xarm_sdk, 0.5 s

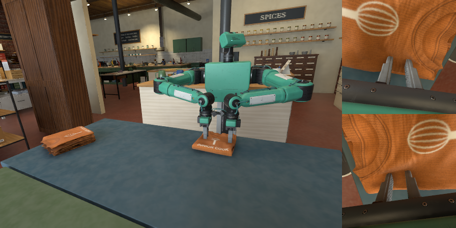R 611 -66 22, -1 0 -100, 100 0 -1, 24. L 623 67 20, 0 -1 -100, -100 0 0, 24. Base. Camera 1552 101 459, -89 -35 -30, -35 93 -5
right.set_servo_cartesian([611.3, -65.6, 22.3, -179.7, -0.3, 89.8])
right.set_gripper_position(189)
left.set_servo_cartesian([622.6, 66.7, 20.5, -180.0, -0.5, -90.1])
left.set_gripper_position(188)
base.move(0.0, 0.0, 0.0)

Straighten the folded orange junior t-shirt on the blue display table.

right.set_servo_cartesian([595.5, -64.7, 20.1, -179.4, -0.2, 89.9])
left.set_servo_cartesian([607.7, 66.8, 17.7, -180.2, -0.4, -90.1])
base.move(0.1, -0.1, 0.0)
